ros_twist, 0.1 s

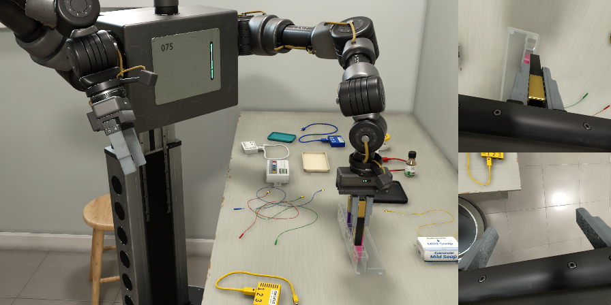R 419 -348 1122, 43 6 -90, 73 -62 30, 110. L 616 97 910, 2 -2 -100, -68 -73 0, 15. Camera 1172 -783 1500, -69 61 -39, 67 75 -1

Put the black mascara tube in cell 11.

right_twist: {linear: {x: 0.000, y: 0.000, z: 0.000}, angular: {x: 0.00, y: 0.00, z: 0.00}}
right_gripper: {position: 0.110}
left_twist: {linear: {x: 0.003, y: 0.013, z: -0.002}, angular: {x: 0.00, y: 0.00, z: 0.00}}
left_gripper: {position: 0.000}
